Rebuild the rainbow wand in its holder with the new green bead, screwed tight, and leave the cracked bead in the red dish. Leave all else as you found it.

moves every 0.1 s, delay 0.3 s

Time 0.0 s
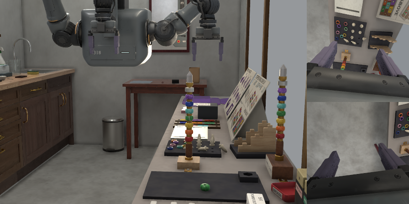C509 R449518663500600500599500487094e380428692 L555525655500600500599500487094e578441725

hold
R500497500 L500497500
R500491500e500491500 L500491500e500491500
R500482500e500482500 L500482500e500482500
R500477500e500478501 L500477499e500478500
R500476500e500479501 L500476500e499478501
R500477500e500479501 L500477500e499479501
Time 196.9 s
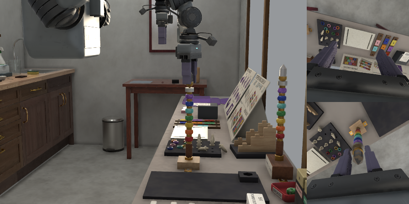C509 R531541587500600500461500408033e505434526 L510509696500600500507500600094e438425716

R500500500500448500500
R500499500500448500500
R500499500500448500500
R500500500499448500500
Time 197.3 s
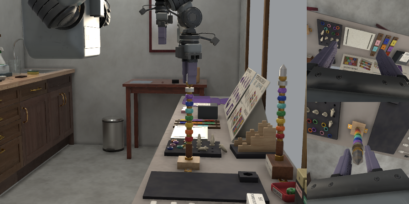C509 R531541587500600500540500408033e501429531 L510509696500600500507500600094e438425716

R500500500499448500500e496495506
R500500500500448500500e501500499
R500500499500448500500e500500498
R500500500500447500500e500500500
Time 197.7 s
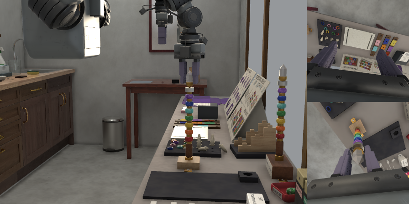C509 R531541587501600499594499465033e497424535 L510508696500600500507500600094e438425716

R500500500500447500500e501501499
R501500500500448500500e499500501
R500500500499450500500e500501500
R500500500499458500500
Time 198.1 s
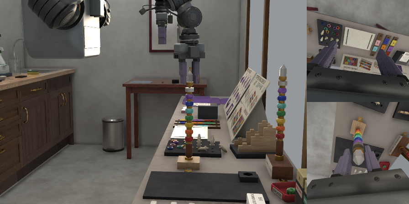C509 R531541587501600500590499544033e497424535 L510508696500600500507500600094e438425716

R500500500500469501467
hold
R500500500500503500500
R500500500500521500500
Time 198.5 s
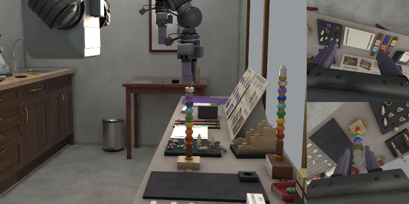C509 R531541587501600500546500589033e497424536 L510509696500600500507500600094e438425716

R500500500500535500500
R500500500500545500500
R500500500500551500500
R500500500500554500500
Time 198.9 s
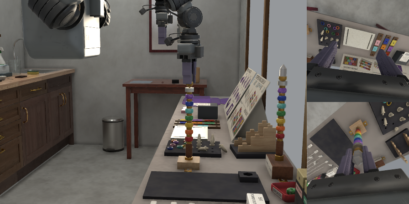C509 R531541587500600500554500584024e497424535 L510509696500600500507500600094e438425716

R500500500500555499500
R500500500500554499500
R501500500500554500500e508511491
R501500500500554500500
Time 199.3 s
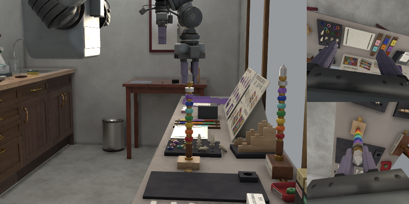C509 R531541587500600500598500521024e501429530 L510509696500600500507500600094e438425716

R500500500500554499500
R500500500500554499500
R501500499500554499500e506511494
R500500500500554499500
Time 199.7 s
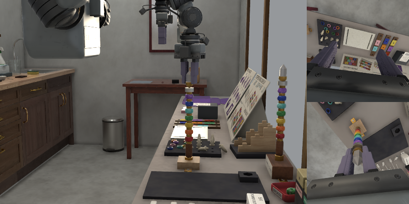C509 R531541587500600500581500442024e506435526 L510508696500600500507500600094e438425716

R500500500500555499500
R501500500500555500500e505512496
R501500500500554500500
R500500500499554500500
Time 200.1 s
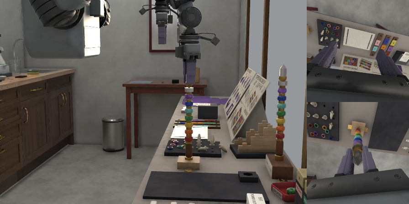C509 R531541587500600500511500401024e509441522 L510509696500600500507500600094e438425716

R500500500499554500500e503507499
R500500499500554500500e500499501
R500500499500554500500
R500500500500554500500e499498502
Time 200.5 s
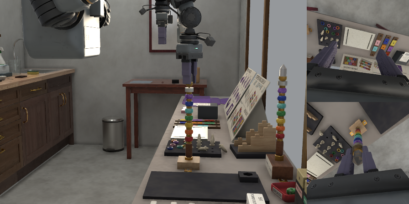C509 R531541587500600500434500425024e511447520 L510509696500600500507500600094e438425716

R500500500500554500500
R499500500500554500500e500500501
R500500500500555500500e499497502
R500501500500554500500
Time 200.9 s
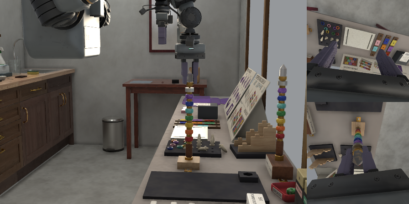C509 R531541587500600500401500489024e511447520 L510509696500600500507500600094e438425716

R500501500500553500500e500501500
R500500500500548500500e499498501
R500500500500540500510
R500500500500524500500
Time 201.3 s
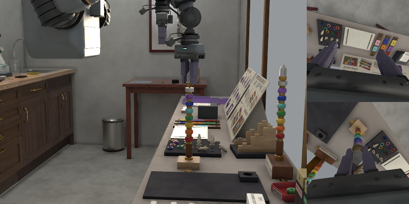C509 R531541587500600500432500573024e512448520 L510509696500600500507500600094e438425716

hold
hold
R500500500500500500500
hold
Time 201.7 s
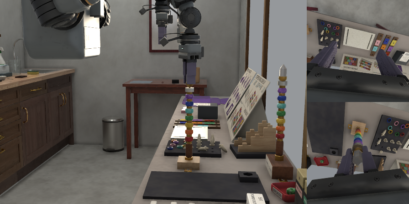C509 R531541587500600500474500597024e512449520 L510509696500600500507500600094e438425716

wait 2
R500500500500488500500
R500500500500474500500e497492502
R500500500500461500500
R500500500500452500500
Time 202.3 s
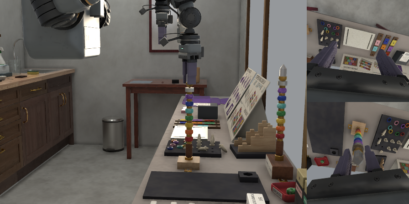C509 R531541587500600500474500597034e512449520 L510509696500600500507500600094e438425716

R500500500500449500500e495487505
R500500500500447500500
R500500500500447500500
R500500500499448500500e493486507
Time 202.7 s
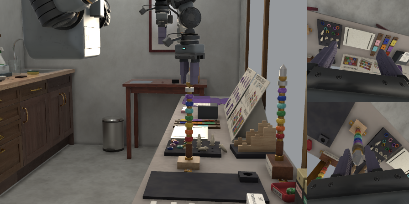C509 R531541587500600500427500568034e511446521 L510509696500600500507500600094e438425716

R500500500500448500500
R500500500500448500500
R500500500500447500500e492486508
R500500500500447500500
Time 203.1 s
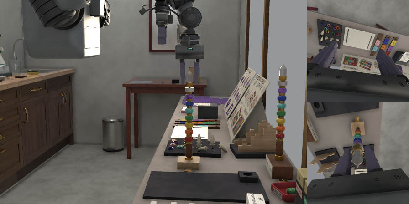C509 R531541587500600500400500494034e508440523 L510509696500600500507500600094e438425716

R500499500500448500500
R500500500500448500500e492487510
R500500500500448500500
R500500500500448500500
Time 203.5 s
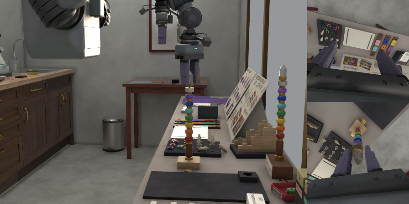C509 R531541587500600500436500424034e505434526 L510509696500600500507500600094e438425716

R500500500500447500500
R500500500500448500500e489488512
R500499500500448500500
R500500500500448500500e495494505
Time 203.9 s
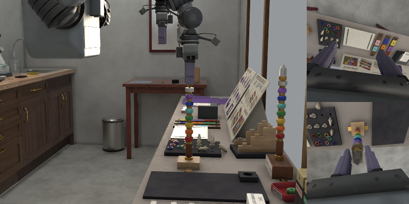C509 R531541587500600500510500401034e501429531 L510509696500600500507500600094e438425716

R500500500500448500500e499498501
R500500500500447500500e500500500
R500500500500447500500e500500499
R500500500500448500500e499499500
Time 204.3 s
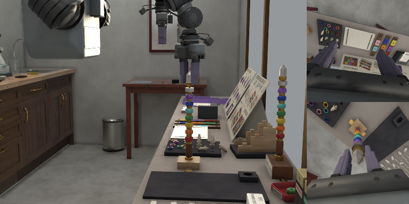C509 R531541587500600500579500439034e497425535 L510508696500600500507500600094e438425716

R500500500500448500500e500500499
R500500500500448500500e500500500
R501500500500448500500e500500500
R500500500500449500500
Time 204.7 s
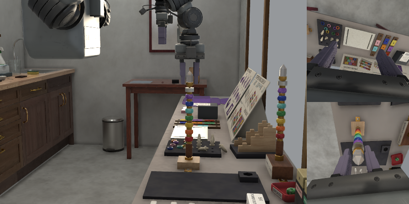C509 R531541587500600500599500515034e497424535 L510509696500600500507500600094e438425716

R500500500500458500500
R500500500500469500466
R500500500500486500500
R500500500500503500500
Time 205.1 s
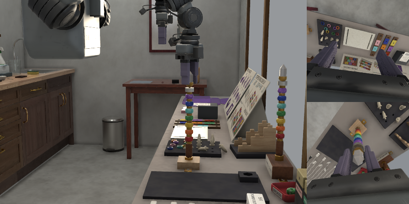C509 R531541587500600500558500581034e496424536 L510509696500600500507500600094e438425716

R500500500500521500500
R500500500500535500500
R500500500500546500500
R500500500500552500500
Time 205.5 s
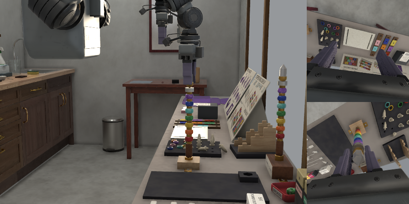C509 R531541587500600500537500593028e495423537 L510509696500600500507500600094e438425716

R500500500500554500500
R500500500500554500500
R500500500500554500500e508510491
R500500500500554500500
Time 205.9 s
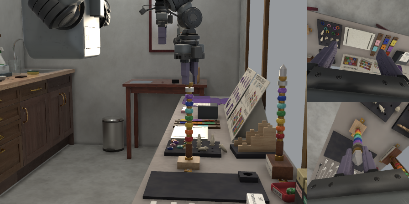C509 R531541587500600500586500550024e499427533 L510509696500600500507500600094e438425716

R500500500500554500500
R500500500500554500500
R500500500500555500500e507512492
R500500500500554500500
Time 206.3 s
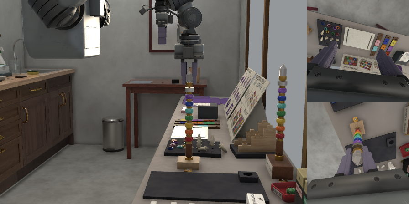C509 R531541587500600500595500470024e503432528 L510508696500600500507500600094e438425716

R500500500500554500500
R500500500500554500500
R500500500500554500500e505511495
R500500500500554500500
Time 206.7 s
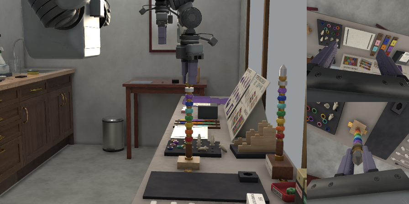C509 R531541587500600500541500409024e507438524 L510509696500600500507500600094e438425716

R500500500500554500500
R500500500500554500500
R500500500500554500500e503507498
R501500500500554500500e500498502
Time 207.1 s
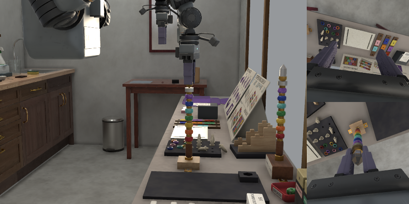C509 R531541587500600500460500408024e510444521 L510509696500600500507500600094e438425716

R500500500500555500500
R500500500500555500500e499498501
R500500500500554500500
R500500500500554500500e500500501
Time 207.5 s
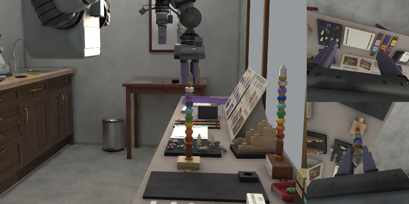C509 R531541587500600500405500468024e511447520 L510508696500600500507500600094e438425716

R500500500500554500500e499498501
R500500500500553500500
R500500499500548500500e503508498
R500500500500540500510
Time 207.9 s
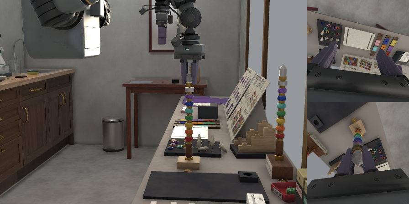C509 R531541587500600500413500549024e511448520 L510509696500600500507500600094e438425716

R500500500500523500500
R500500500500508500500
hold
hold
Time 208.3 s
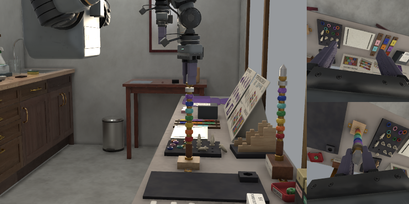C509 R531541587500600500461500592024e512450519 L510508696500600500507500600094e438425716

hold
hold
hold
R500500500499487500500
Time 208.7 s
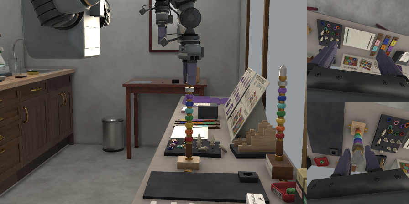C509 R531541587500600500475500597034e513451519 L510509696500600500507500600094e438425716

R500500500499473500500
R500500500500462500500e496489503
R500500500500453500500
R500499500500448500500
R500500500500448500500
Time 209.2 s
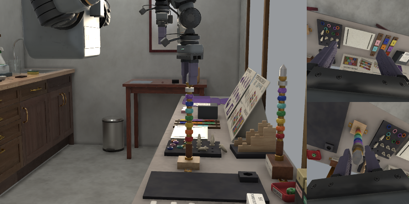C509 R531541587500600500449501586034e512450520 L510509696500600500507500600094e438425716

R500500500500448500500e494486505
R500500500499447500500
R500500500499448500500
R500500500500448500500e494488505
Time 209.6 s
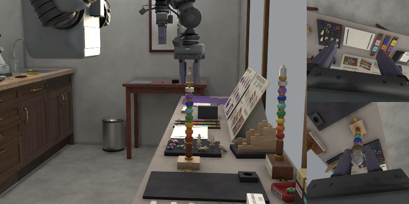C509 R531541587500600500403500524034e510445521 L510509696500600500507500600094e438425716

R500499500500448501500
R500499500500448500500e492486507
R500500500500447500500
R500500499500448500500
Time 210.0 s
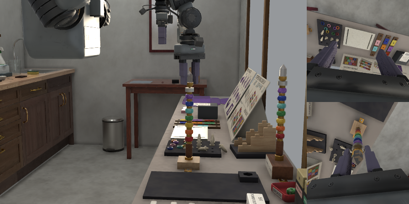C509 R531541587500600500415500447034e507439524 L510509696500600500507500600094e438425716

R500500500500448500500e492487509
R500500500500447500500
R500500500500448500500
R500500500500448500500e490488511
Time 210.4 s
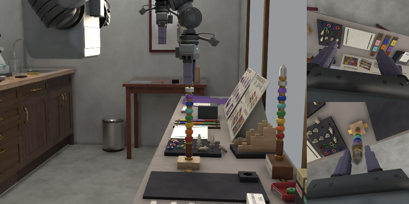C509 R531541587500600500480500402034e504433527 L510509696500600500507500600094e438425716

R500499500500448500500
R500499500500448500500
R500500500500448500500e494494508
R500500500500448500500e496496505
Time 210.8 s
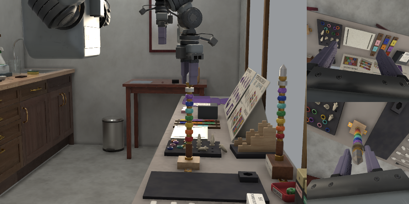C509 R531541587501600500557500418034e500427532 L510509696500600500507500600094e438425716

R500500500500447500500e500500501
R500500500499447500500e500500500
R500500500499448500500e500500501
R500499500500448500500e501500499
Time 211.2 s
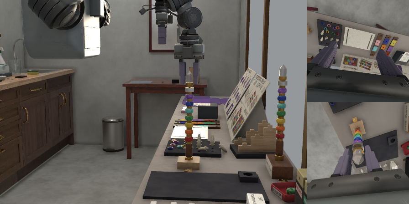C509 R531541587500600500599500485034e497424535 L510509696500600500507500600094e438425716

R501500500500448501500e500499500
R500500500500449501500e500501500
R500500501500458500500
R500500500500470500466
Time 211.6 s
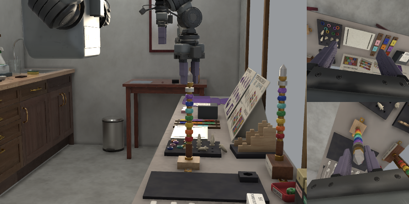C509 R531541587500600500579500561034e497424535 L510508696500600500507500600094e438425716

hold
R500500500500503500500
R500500500500521500500
R500500500500535500500
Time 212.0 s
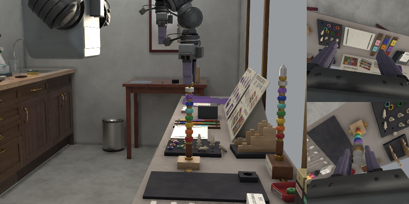C509 R531541587500600500535500594034e496423536 L510509696500600500507500600094e438425716

R500500500500545500500
R500500500500551499500
R500500500500553499500
R501500500500554500500
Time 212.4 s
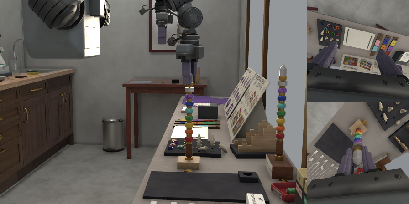C509 R531541587500600500567500574024e498425534 L510509696500600500507500600094e438425716

R501500500500554500500
R500500500500554499500
R500500500500554499500
R501500500500555499500e506510493
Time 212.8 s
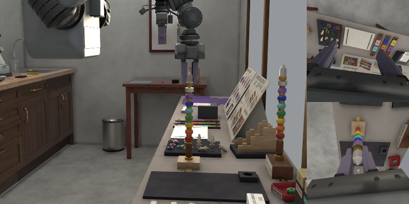C509 R531541587500600499600500501024e503431529 L510509696500600500507500600094e438425716

R501500500500555499500
R500500499500554499500
R500500499500554499500
R500500500499554500500
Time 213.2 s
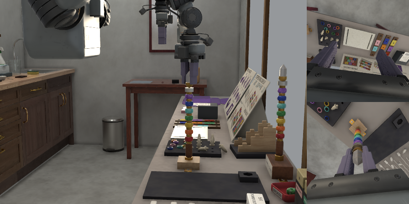C509 R531541587500600500567500426024e506437525 L510509696500600500507500600094e438425716

R501500500499554500500e505510498
R500500500499553500500
R500500499499548500500
R500500499499540500500
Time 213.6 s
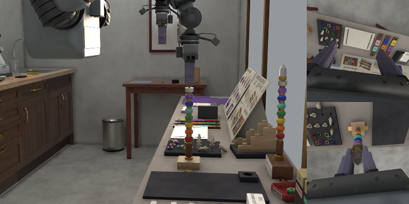C509 R531541587500600500491500400024e510443521 L510509696500600500507500600094e438425716

R500500499499523500500
hold
R499500500499502500500
hold
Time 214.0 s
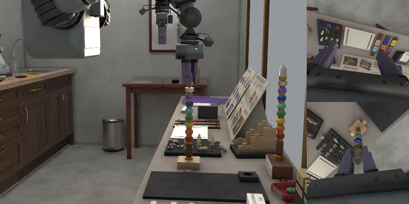C509 R531541587500600500432500427024e512448520 L510509696500600500507500600094e438425716

hold
R500500500500502500518
hold
hold
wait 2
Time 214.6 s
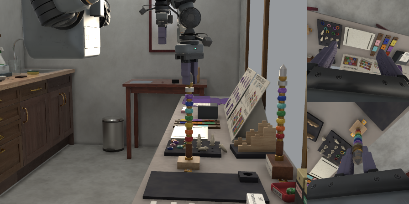C509 R531541587501600500431500428024e512448520 L510509696500600500507500600094e438425716

hold
hold
hold
hold
hold
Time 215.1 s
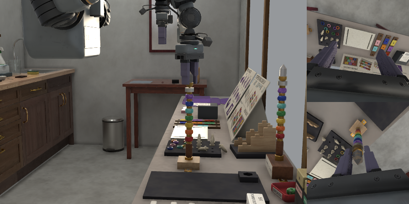C509 R531541587501600500430500428038e512448520 L510509696500600500507500600094e438425716

R500494500500500500540
R500487500500500500540e495489500
R500478500500500500538e489476502
R499470500e486471502
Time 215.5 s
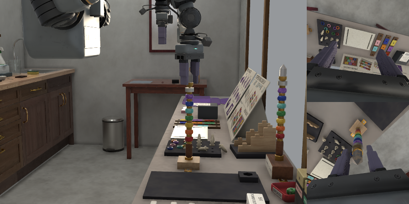C509 R531541587501600500430500429049e512448520 L510509696500600500507500600094e438425716

R495468500
R489473501
R477480503e489482498
R466487505e486479499
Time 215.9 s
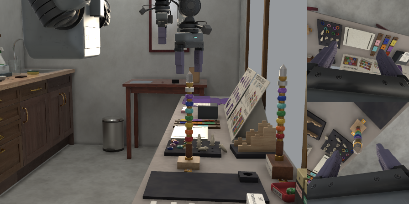C509 R531530587501600500430501429091e508439520 L510508696500600500507500600094e438425716

R461492505e490486499
R464495504e495494498
R474497503
R485498501
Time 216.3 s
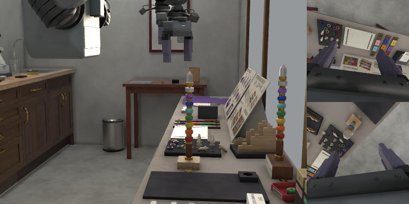C509 R519522589501600500430501429094e502431519 L510509696500600500507500600094e438425716

R493499500
hold
hold
hold
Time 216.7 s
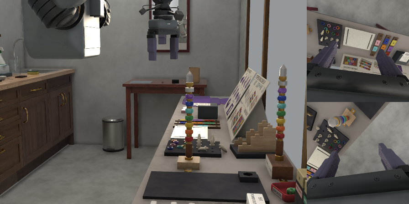C509 R509521590501600500430501429094e501429518 L510509696500600500507500600094e438425716

hold
hold
hold
hold
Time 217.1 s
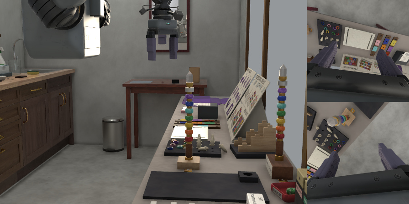C509 R509521590501600500430500429094e501429518 L510509696500600500507500600094e438425716

hold
hold
hold
hold
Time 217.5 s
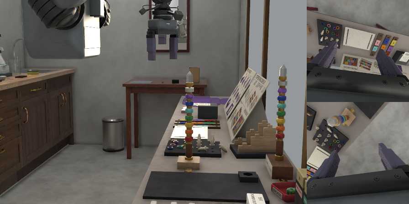C509 R509521590501600500430500429094e501429518 L510509696500600500507500600094e438425716

done
